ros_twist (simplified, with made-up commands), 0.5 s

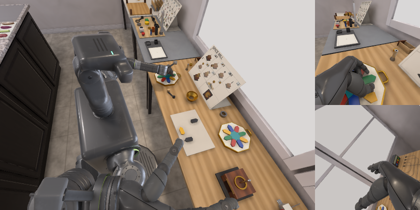R 142 -295 1437, 97 26 3, 26 -97 -2, 96, tips 15 -12 123, 21 106 124, 4 106 125, -13 107 122, -28 104 102. L 563 479 864, 60 -11 -79, -18 -98 0, 19, tips 15 -23 124, 16 -71 125, 7 -44 71, -10 -40 62, -21 -39 56. Base. Camera 41 -303 1695, 27 51 -82, 92 -38 6

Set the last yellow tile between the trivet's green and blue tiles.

right_twist: {linear: {x: -0.001, y: -0.001, z: 0.000}, angular: {x: 0.00, y: 0.00, z: 0.00}}
right_gripper: {position: 0.096}
right_thumb: {thumb_x: 0.000, thumb_y: 0.000, thumb_z: 0.000}
right_index: {index_x: 0.000, index_y: 0.000, index_z: 0.000}
right_middle: {middle_x: 0.000, middle_y: 0.000, middle_z: 0.000}
right_ring: {ring_x: 0.000, ring_y: 0.000, ring_z: 0.000}
right_little: {little_x: 0.000, little_y: 0.000, little_z: 0.000}
left_twist: {linear: {x: -0.062, y: -0.178, z: 0.085}, angular: {x: 0.01, y: 0.05, z: -0.53}}
left_gripper: {position: 0.020}
left_thumb: {thumb_x: 0.000, thumb_y: 0.000, thumb_z: 0.000}
left_index: {index_x: 0.000, index_y: 0.000, index_z: 0.000}
left_middle: {middle_x: 0.000, middle_y: 0.001, middle_z: 0.003}
left_ring: {ring_x: 0.001, ring_y: 0.002, ring_z: 0.004}
left_little: {little_x: -0.001, little_y: 0.000, little_z: 0.003}
cmd_vel: {linear: {x: 0.000, y: 0.000}, angular: {z: 0.000}}
